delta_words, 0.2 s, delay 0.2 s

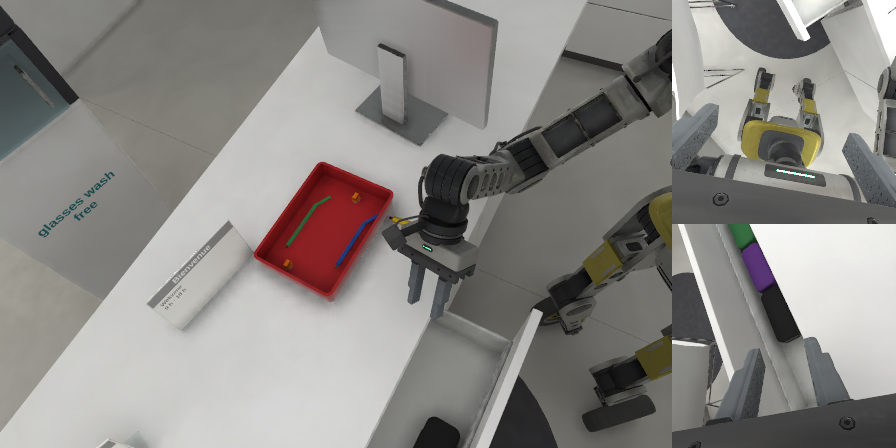R 39 751 264, -20 80 -57, -70 29 66, 36. L 329 476 259, 0 100 0, -26 0 97, 110. Camera 1836, -12 87 48, 99 14 0

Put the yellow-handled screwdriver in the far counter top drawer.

R left 4 down 5 away 1 tipnear 12 cw 12 tipleft 7 L right 0
